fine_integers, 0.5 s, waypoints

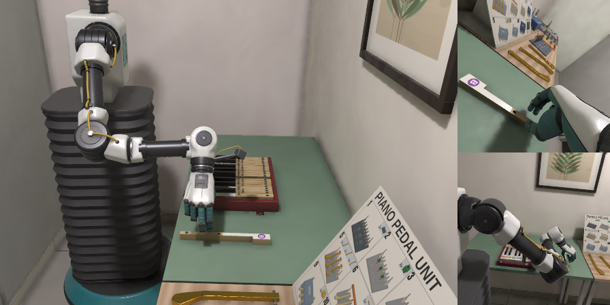R 354 -605 50, 0 -3 -100, -11 -99 3, 16, tips 15 31 124, 24 63 125, 7 63 125, -10 40 66, -21 39 60. Base. Camera 334 -1485 665, 8 91 -42, 100 -8 2
35400,-60508,5002,31024,-1659,43,1647,1507,3132,12389,2373,6281,12536,662,6277,12511,-992,4032,6630,-2125,3923,5980,0,0,0

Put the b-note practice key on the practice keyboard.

35456,-60593,1702,30979,-1656,-120,1913,1508,2940,12388,2373,6326,12536,662,6333,12514,-996,3991,6615,-2059,3926,5972,-9,2,1
